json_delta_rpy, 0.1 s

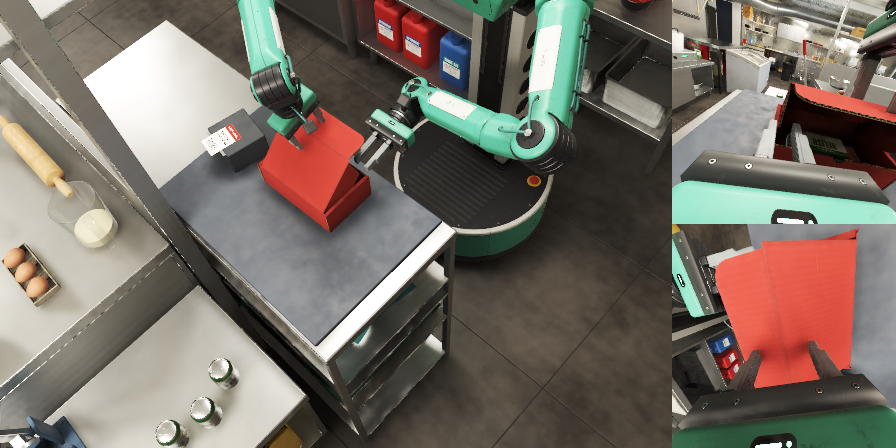R 632 -2 1067, -26 -2 -97, 97 4 -26, 70. L 582 120 1006, 99 6 -15, 7 -100 6, 22. Base. Camera 1108 805 2161, -27 -45 -85, -71 69 -14

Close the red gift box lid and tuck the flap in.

{"left": {"position": {"x": -13.2, "y": 4.0, "z": 5.8}, "rotation": {"roll": 0.0, "pitch": 0.1, "yaw": 0.2}}}
